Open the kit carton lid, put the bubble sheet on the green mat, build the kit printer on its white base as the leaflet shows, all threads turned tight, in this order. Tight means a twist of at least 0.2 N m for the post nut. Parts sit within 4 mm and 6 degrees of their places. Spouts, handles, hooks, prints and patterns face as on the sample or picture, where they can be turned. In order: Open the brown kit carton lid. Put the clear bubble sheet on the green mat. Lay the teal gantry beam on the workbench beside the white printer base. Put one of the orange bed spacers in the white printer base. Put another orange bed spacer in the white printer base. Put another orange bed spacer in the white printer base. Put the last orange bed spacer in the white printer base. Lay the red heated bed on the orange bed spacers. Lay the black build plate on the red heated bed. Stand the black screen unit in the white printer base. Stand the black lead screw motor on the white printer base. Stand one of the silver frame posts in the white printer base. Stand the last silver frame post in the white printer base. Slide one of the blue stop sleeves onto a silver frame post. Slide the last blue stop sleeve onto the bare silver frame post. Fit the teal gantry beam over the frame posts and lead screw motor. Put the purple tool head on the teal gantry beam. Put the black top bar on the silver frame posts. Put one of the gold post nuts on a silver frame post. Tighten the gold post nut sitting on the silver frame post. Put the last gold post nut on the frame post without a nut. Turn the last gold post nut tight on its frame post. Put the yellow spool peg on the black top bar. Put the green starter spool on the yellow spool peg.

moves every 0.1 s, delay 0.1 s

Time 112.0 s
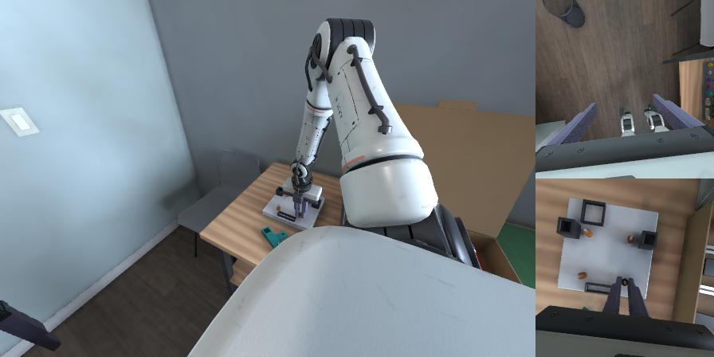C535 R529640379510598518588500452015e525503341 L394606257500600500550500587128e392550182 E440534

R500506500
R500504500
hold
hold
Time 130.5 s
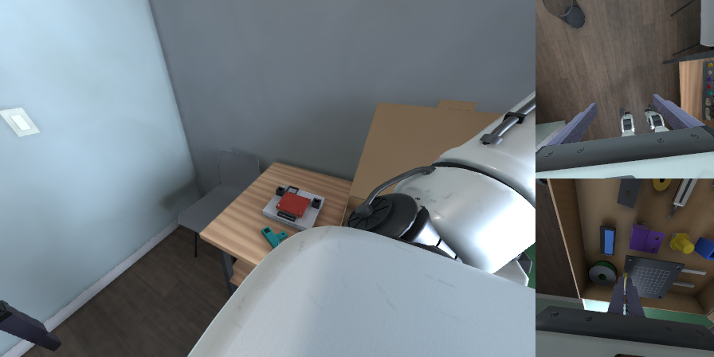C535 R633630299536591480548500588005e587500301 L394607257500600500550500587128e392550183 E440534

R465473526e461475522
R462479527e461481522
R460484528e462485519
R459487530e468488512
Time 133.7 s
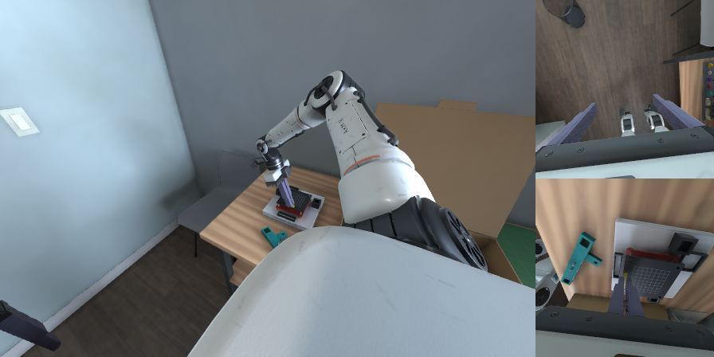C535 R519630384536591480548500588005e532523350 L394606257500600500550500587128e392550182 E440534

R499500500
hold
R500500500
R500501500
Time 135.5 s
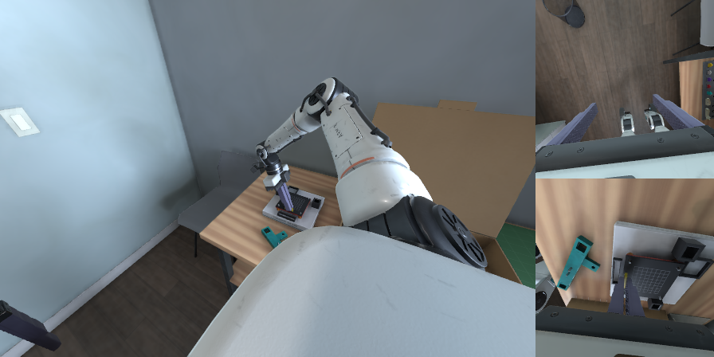C535 R518635384536591481548500588013e530526351 L394607257500600500550500587128e392550183 E440534

hold
hold
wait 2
R500496500
R500491500500500500540
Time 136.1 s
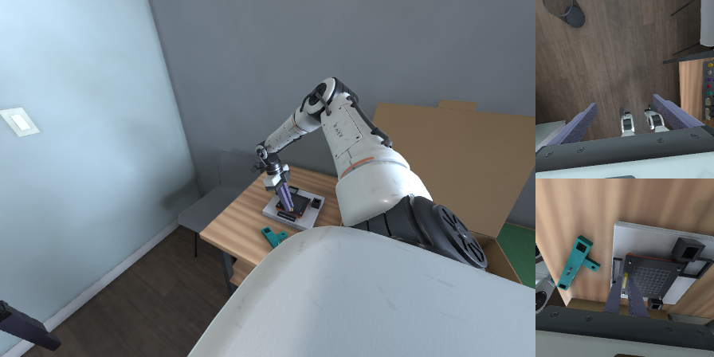C535 R518635384536591481548500588014e530526351 L394606257500600500550500587128e392550182 E440534

R502483498500501500540
R506476495500503501540
R518477485501507502540e525475490
R530483474501511502540e532471485
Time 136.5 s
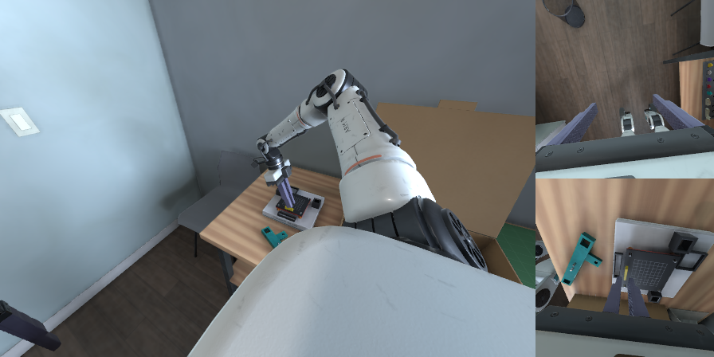C535 R519628383535592480550500587024e534521350 L394607257500600500550500587128e392550182 E440534

R536488467501514502538e537473481
R538493464501516502500e534474479
R539495464500517502500e528474477
R539496464500517502500e522475476
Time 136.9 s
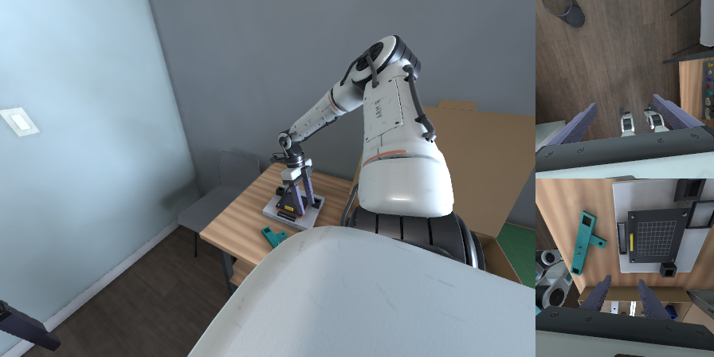C535 R534623369526593476566500575073e549509341 L394606257500600500550500587128e392550182 E440534

R539497464500518502500e519478476
R540498465499518502500
R540499465498518501500
R539499465498518501500
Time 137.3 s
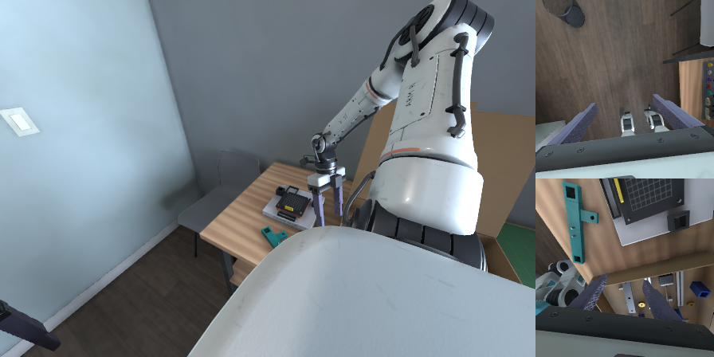C535 R551621354515594471584504554084e559498331 L394606257500600500550500587128e392550183 E440534

R538500466497518501500
R538501466497518500500
R538502466496518500500
R537502466496518500500
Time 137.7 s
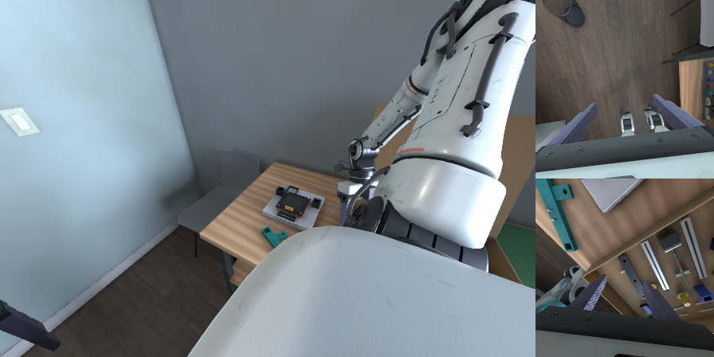C535 R570621336502593464597507525084e569495320 L394606257500600500550500587128e392550182 E440534

R537503466495518500500
R538503466495518499500
R539505465494517499500
R539506465494516499500
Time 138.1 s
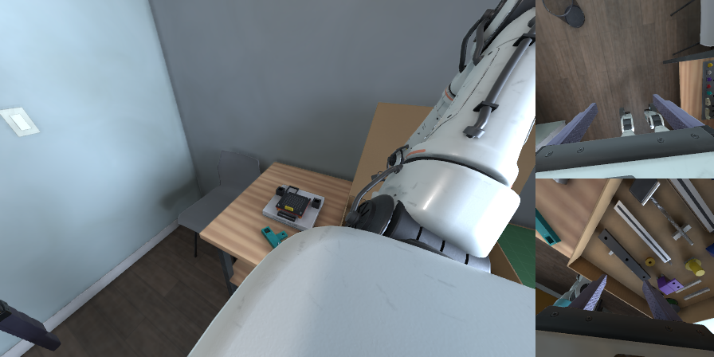C535 R584623323492591459600509500084e574496316 L394606257500600500550500587128e392550182 E440534

R539509465494516499500
R538511465493516498500
R537515466493515498500e522526497
R536519468493514498500e525531493
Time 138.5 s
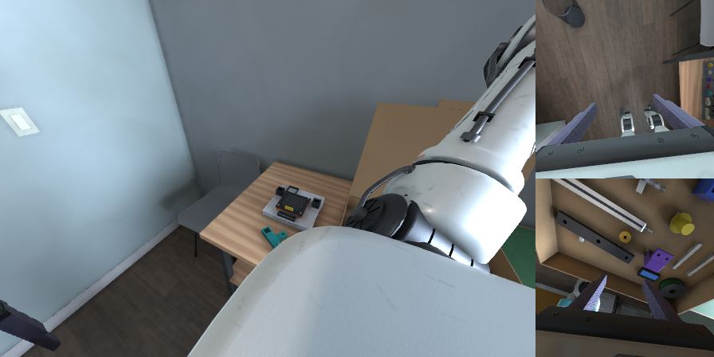C535 R601627307481587454596507473084e583504314 L394606257500600500550500587128e392550182 E440534

R528521476494511498500e522531493
R518521485496507498500e526528477
R513520489496506498500e529528462
R509518492497505499500e522527468
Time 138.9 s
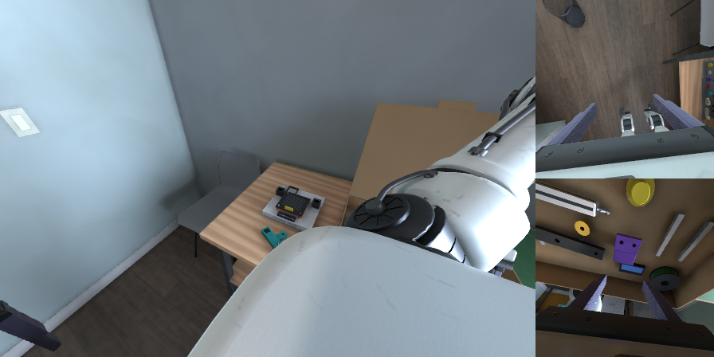C535 R613636296474583451590503457084e594518307 L394607257500600500550500587128e392550182 E440534

R504514496498503499500e512519481
R501507499e505508490
R500502500e501502498
hold
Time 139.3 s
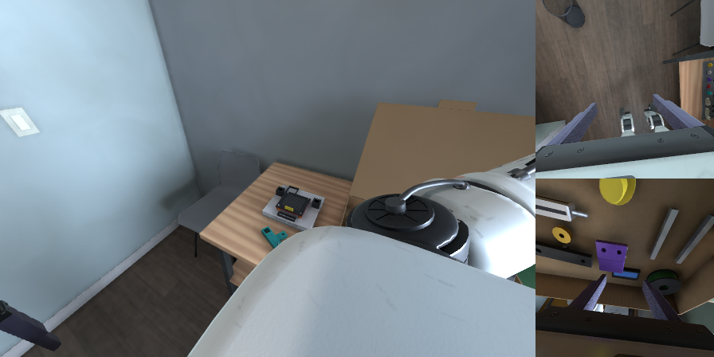C535 R616642294472582450588500452084e601526297 L394606257500600500550500587128e392550182 E440534

hold
R500503501
R500507501e503507496
R500511501e506514491
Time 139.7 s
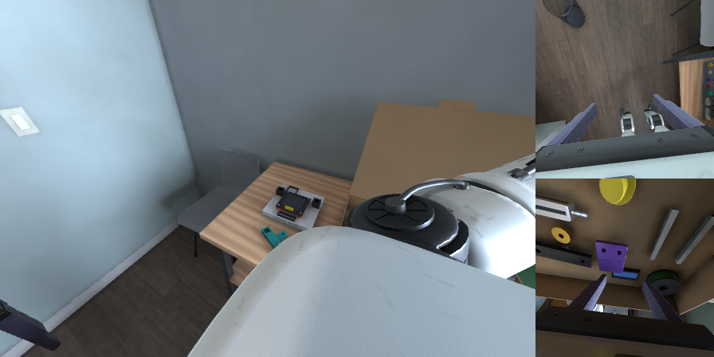C535 R615642294472582450588500452084e601526298 L394606257500600500550500587128e392550182 E440534

R501513500e506516490
R501512500e504513494
R500508500e503509494
R500504500
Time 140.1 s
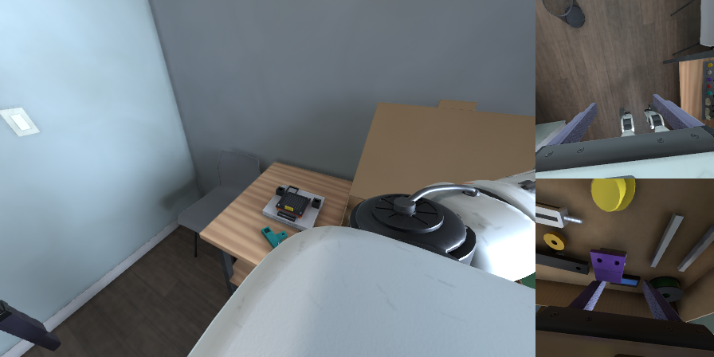C535 R616647294472582450588500452084e603533294 L394606257500600500550500587128e392550182 E440534

hold
hold
R500500500500500500474
hold
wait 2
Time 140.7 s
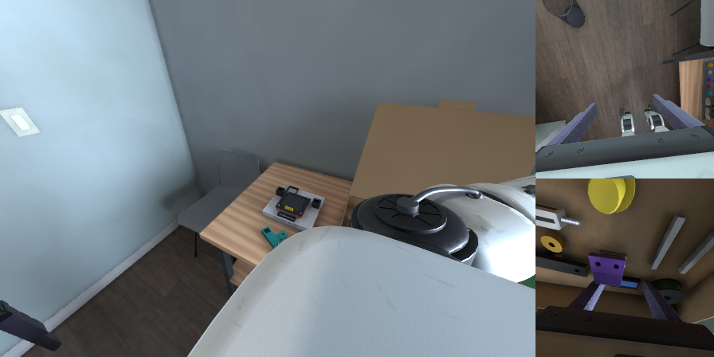C535 R616648294472582450588500452084e604534293 L394607257500600500550500587128e392550182 E440534

hold
hold
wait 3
Re502504493
Re504508487
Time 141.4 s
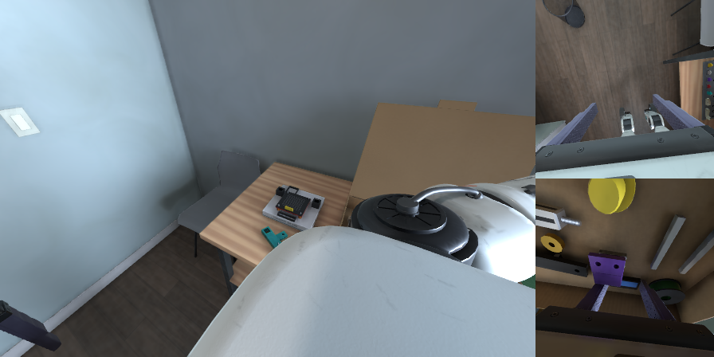C535 R616648294472582450588500452069e604534293 L394607257500600500550500587128e392550182 E440534

R500498500
R500496500
R498488501
R496475503
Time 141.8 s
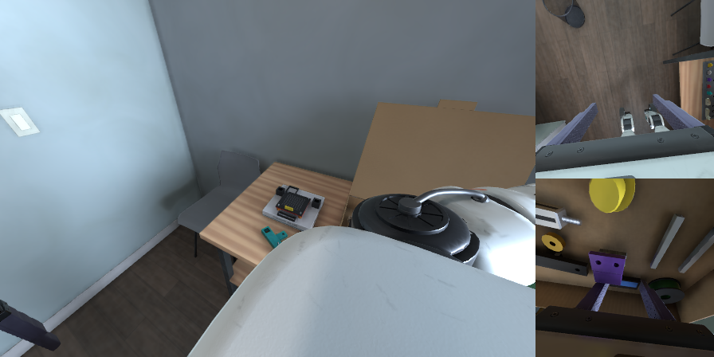C535 R616647294472582450588500452069e605535290 L394606257500600500550500587128e392550182 E440534

R489467507e496474494
R477465515e495474496
R468469522
R462476526
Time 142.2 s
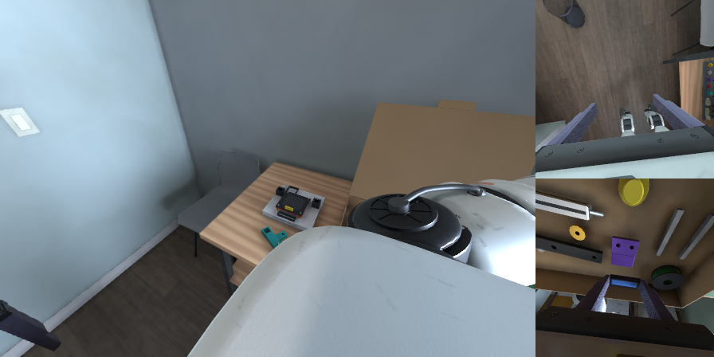C535 R610635298473582450588500452069e603524288 L394606257500600500550500587128e392550183 E440534

R458482528
R457487529
R457490530503501499500e493491511
R459494531509501496500e493486501
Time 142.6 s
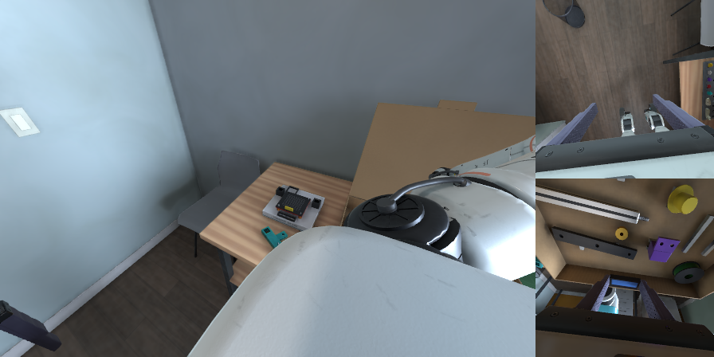C535 R590625312473582450588499452069e598515295 L394607257500600500550500587128e392550182 E440534

R462496531514500493500e492481496
R465497530516500492500
R467499529517500492500
R469500528517500492500
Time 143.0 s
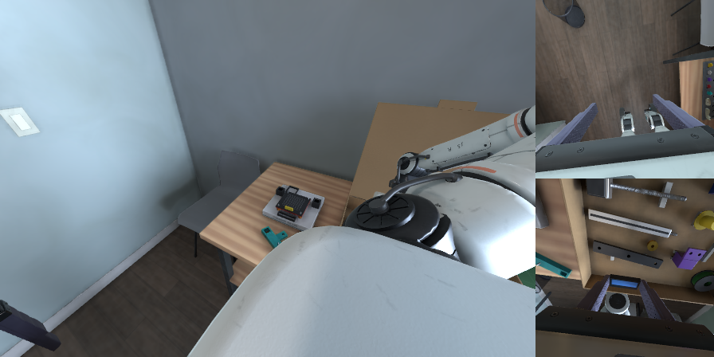C535 R575623324482592465588499452069e594508295 L394606257500600500550500587128e392550183 E440534

R470499527517501492500e485481508
R471499527517501492500e481481513
R472500527517500491500e474479521
R472500526517500491500e467479528
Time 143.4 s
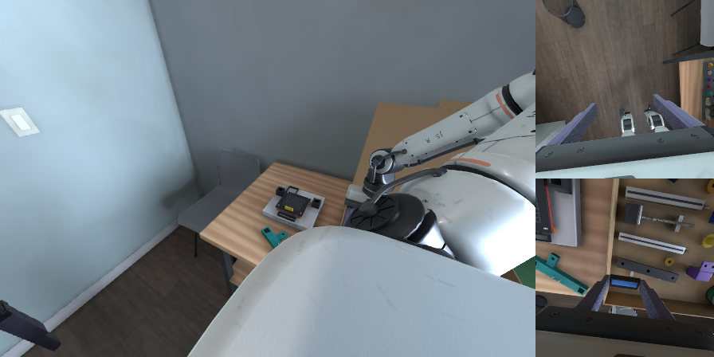C535 R562623337495599490588499452069e587499300 L394606257500600500550500587128e392550183 E440534

R472500524516500492500e469485529
R472501523515500493500e485502525
R473501524516500492500e498517524
R474500526517501492500
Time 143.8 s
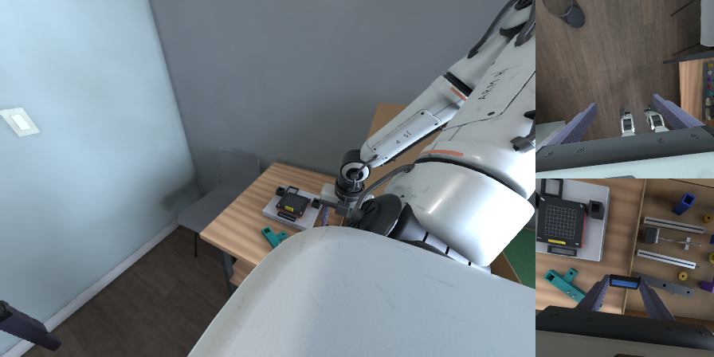C535 R549624347509599514588499453069e576494312 L394607257500600500550500587128e392550183 E440534

R473500528517501492500
R471500528517500492500
R471501527518500491500
R471502527518500491500
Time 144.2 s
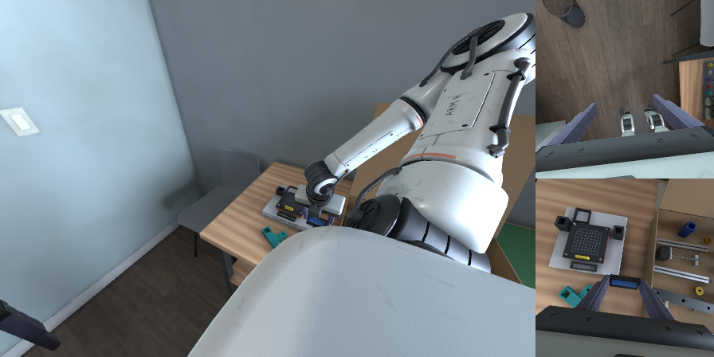C535 R537624359521590538588499452069e574508327 L394606257500600500550500587128e392550182 E440534

R470503528517500491500
R469505528517500491500
R470509526516500491500
R474514522515500492500
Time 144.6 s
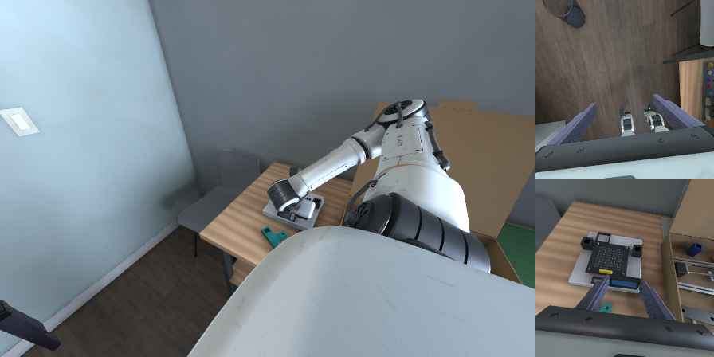C535 R523625371532574559588500452069e566539344 L394606257500600500550500587128e392550182 E440534

R480515516512500493500
R489513509508499495500
R496509504504499498500
R499504501502499499500
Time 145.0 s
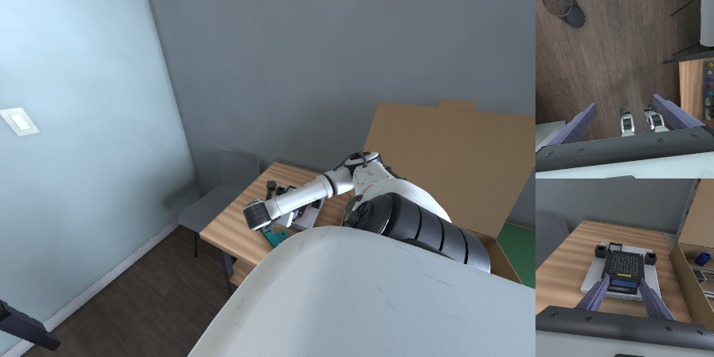C535 R514631378540559571587500451069e557566345 L394606257500600500550500587128e392550182 E440534

hold
hold
hold
R501502500
R501504500499500500500
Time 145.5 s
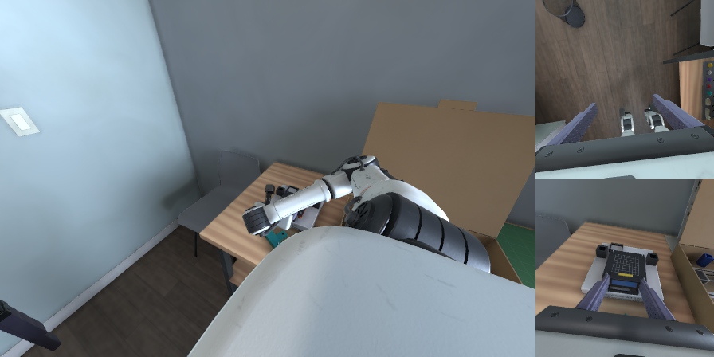C535 R514632379539557572588500452069e556567345 L394606257500600500550500587128e392550182 E440534

R501505500
R500505499
R500506499
R500506500
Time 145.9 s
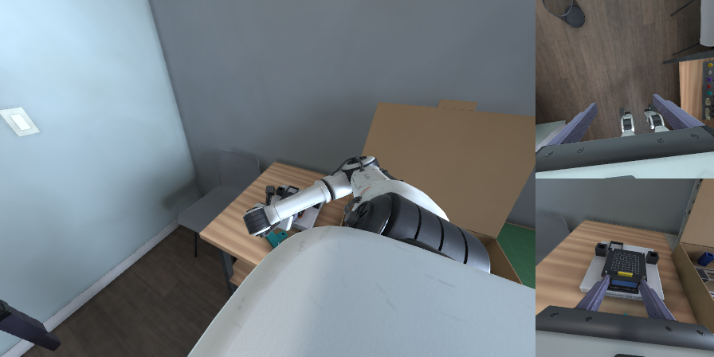C535 R514634379540558572588499452069e556568345 L394606257500600500550500587128e392550182 E440534

R500506500
R500507500
R500507500
hold
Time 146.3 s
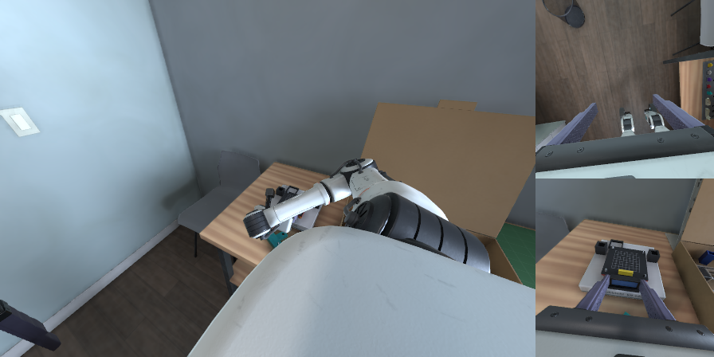C535 R514636379540557572588500452069e556570344 L394606257500600500550500587128e392550183 E440534

hold
R500502500
R500500500500500500510
R500500500500500500509
hold
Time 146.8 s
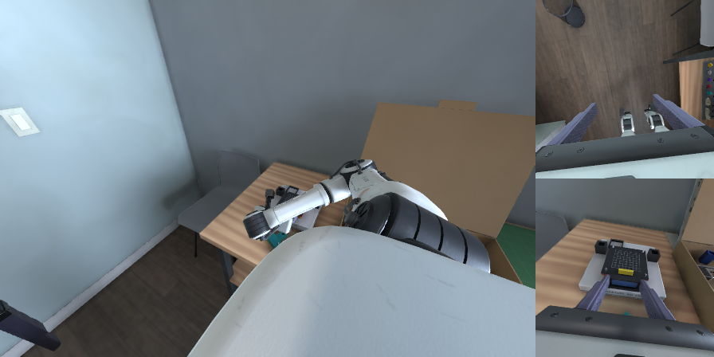C535 R514636379540557572588499452069e556570344 L394606257500600500550500587128e392550182 E440534

hold
hold
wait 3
R499498498
R498495495500500501500
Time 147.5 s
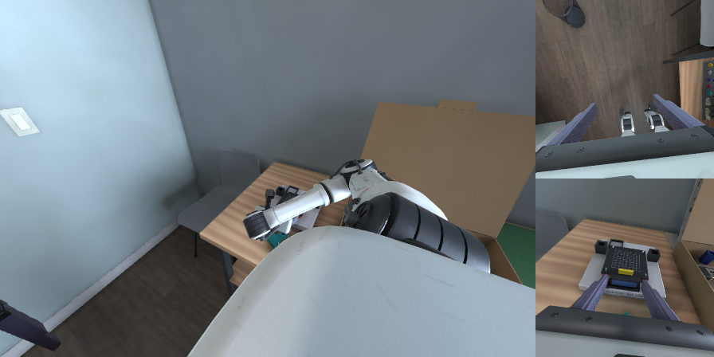C535 R514636379540557572588500452078e556570344 L394606257500600500550500587128e392550182 E440534

R496490490500502505500
R498485487500504511469
R508485493500506518500
R518488501499508523500
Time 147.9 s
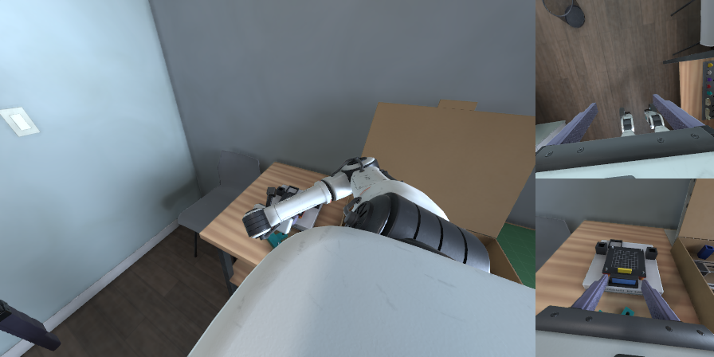C535 R513631374535562570585510449078e560561345 L394606257500600500550500587128e392550182 E440534

R522492504498510525500
R521496504497510524500e515421490
R516498503497508519500e513445486
R511498502498506513500e515474486
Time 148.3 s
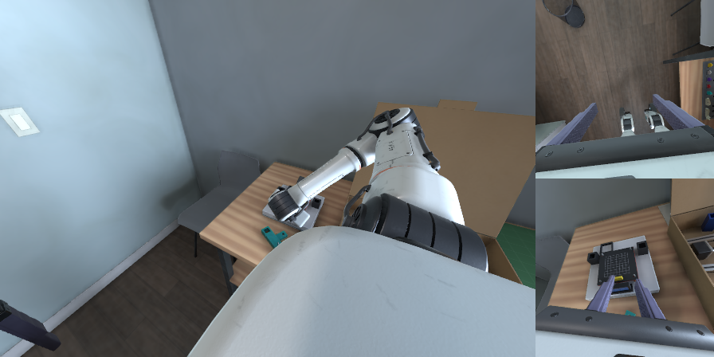C535 R523628376520573565569537437047e568530342 L394606257500600500550500587128e392550183 E440534

R508499502498505510500e520493485
R507500502498505509500e523500484
R508500502498505509500e525500482
R512499502497507513500e531497473
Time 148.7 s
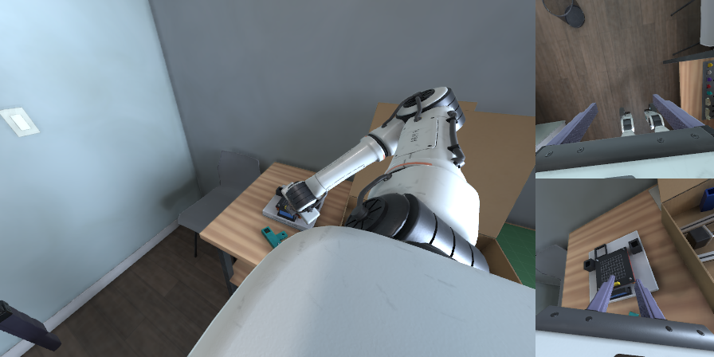C535 R526628377514577562558545432047e575529337 L394607257500600500550500587128e392550182 E440534

R516499503495510519500e536494463
R519499503494512522500e539496455
R520499502493513523500e533495455
R519500501492513523500
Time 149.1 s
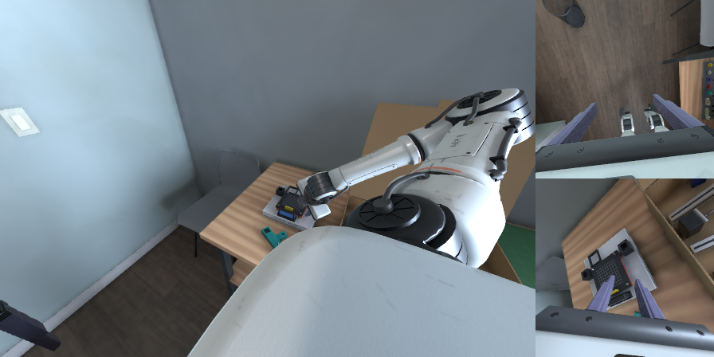C535 R533628378501583556534552422047e589527321 L394606257500600500550500587128e392550182 E440534

R519500501491513522500
R518499501491512520500
R516499501491511517500
R514500500492510516500
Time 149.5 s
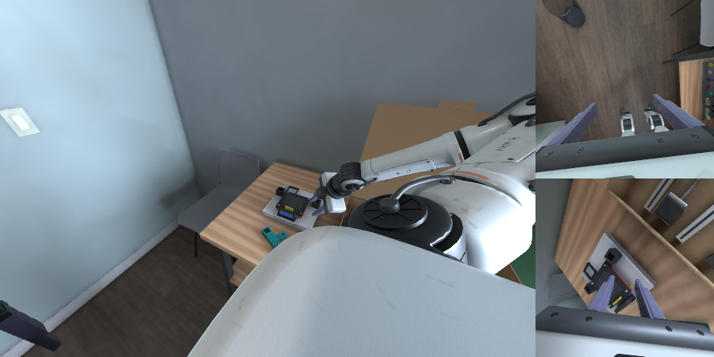C535 R541628378483587546500547412047e596522307 L394607257500600500550500587128e392550182 E440534

R511499500494508513500
R511498501495506509500
R510499502495506507500
R508500500495506508500e517521483
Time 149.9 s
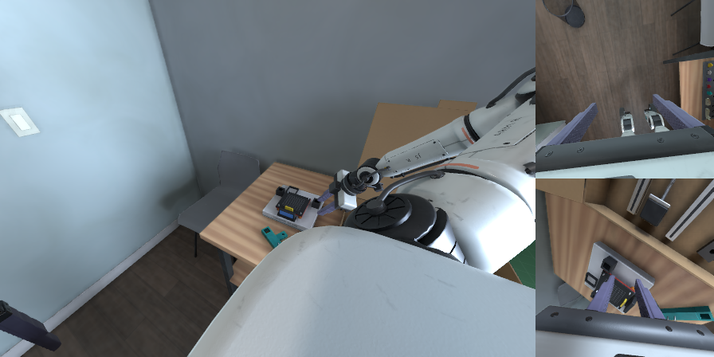C535 R548627378471587540479535409047e595515305 L394607257500600500550500587128e392550182 E440534

R509500498494505509500e516523482
R515500498491508512500e519532476
R521500497488512516500
R528501495487512516500
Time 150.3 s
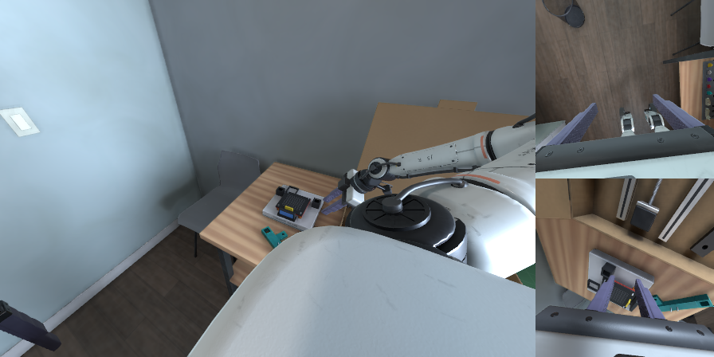C535 R553627378463586535466523409047e601524298 L394607257500600500550500587128e392550182 E440534

R534502493488509514500
R540505489493505508500
R544508485498502503500e503505488
R539512483e501496492
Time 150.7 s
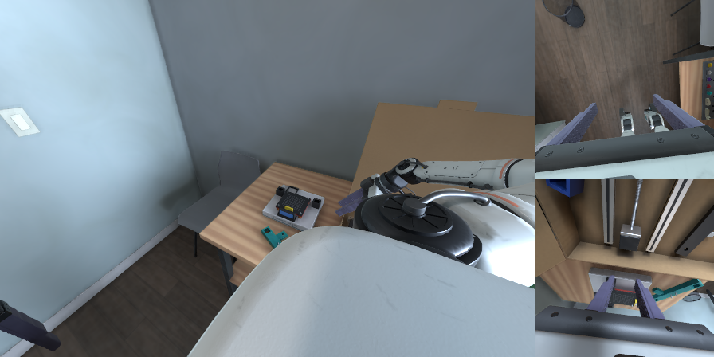C535 R567628375450582528452500412047e605537290 L394607257500600500550500587128e392550182 E440534

R531515483500500499500e500495497
R519514488e499496501
R508511495e499499504
R502506499
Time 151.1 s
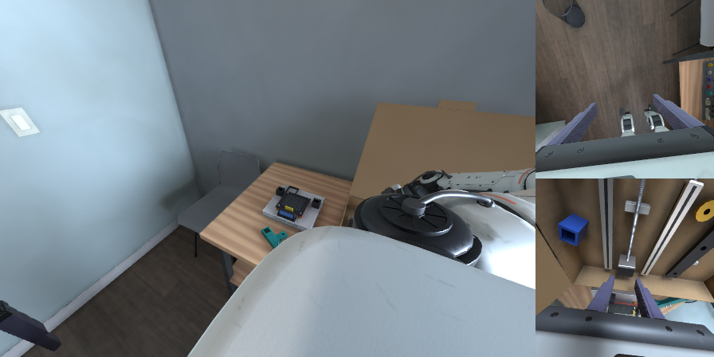C535 R581634368449582528451500413047e605536288 L394606257500600500550500587128e392550182 E440534

hold
hold
R499500500
R499501500
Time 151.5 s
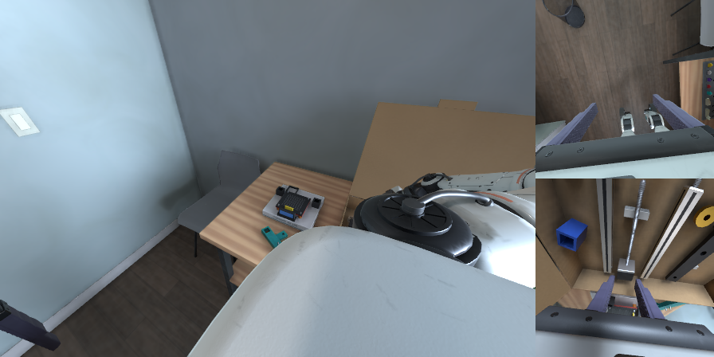C535 R581635368450582528451500413047e605536289 L394606257500600500550500587128e392550182 E440534

R500505500
R500511501
R500517501
R500522500
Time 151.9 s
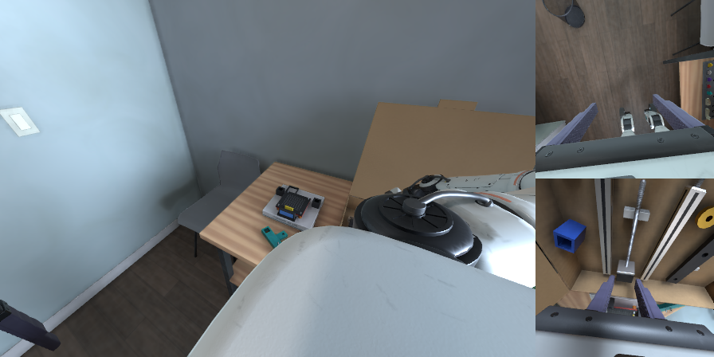C535 R581637368450582528451500413047e605538290 L394606257500600500550500587128e392550183 E440534

R500520500
R500515500
R500508500
hold
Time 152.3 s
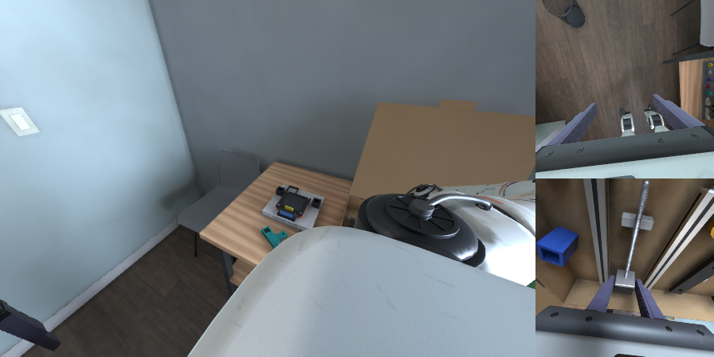C535 R581646368450582528451500413047e605544292 L394606257500600500550500587128e392550182 E440534

R500500500
R501500500500500500483
hold
R500500500
hold
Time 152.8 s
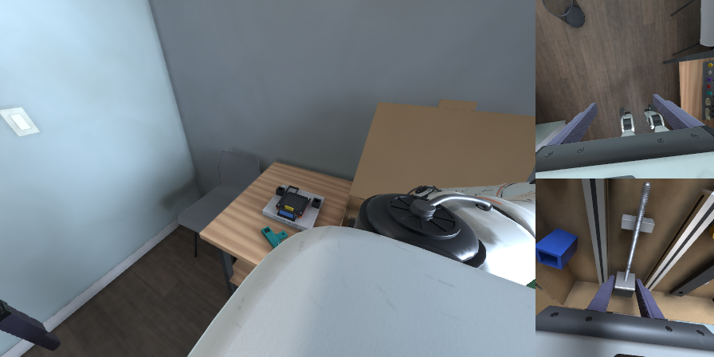C535 R581647368450582528451500413041e605544292 L394606257500600500550500587128e392550182 E440534

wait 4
R500497500
R500492500500499500500
R500480500503496499500
R500469500506492498500
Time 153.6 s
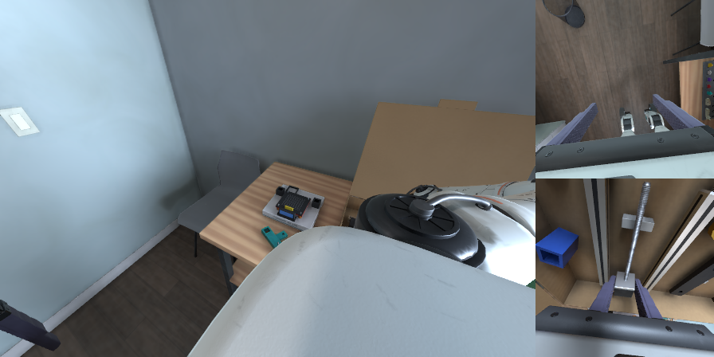C535 R581645368450582527452500412042e605543291 L394606257500600500550500587128e392550182 E440534

R500463500511485497500e500477492
R499463500514480496500e498474495
R496466503516478495500e496474500
R491469507516478495500e495478504
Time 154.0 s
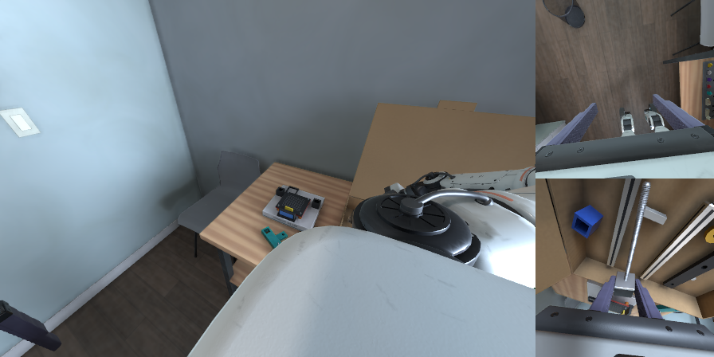C535 R581631368448580529472516405042e605533288 L394607257500600500550500587128e392550182 E440534

R486475513517478495500e496486505
R482483517517478495500e499500505
R480490520517478495500
R479494520518479494500
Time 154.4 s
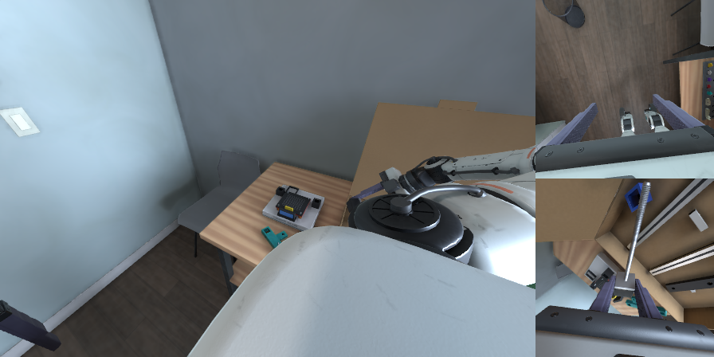C535 R576620373445577530507541409042e603527290 L394606257500600500550500587128e392550182 E440534

R479497520518480494500
R479498520518480494500
R480500520518480494500
R481502519518480494500
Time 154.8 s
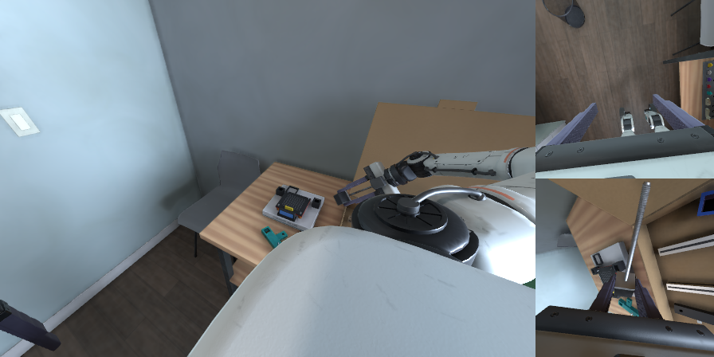C535 R566619382442574532538561430042e603533294 L394606257500600500550500587128e392550182 E440534

R481502519518480494500
R480502519519480494500
R480502518519481494500
R481503518519481493500
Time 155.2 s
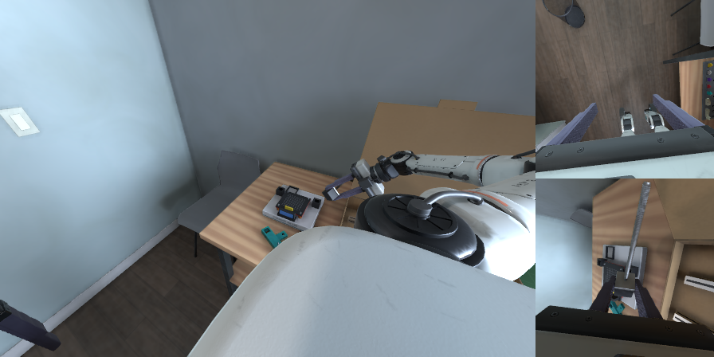C535 R557620391438571534562571465042e603542299 L394606257500600500550500587128e392550182 E440534

R481503519519481493500
R480502519519481493500
R480502519520482493500e493521513
R480502519520482493500e492521512
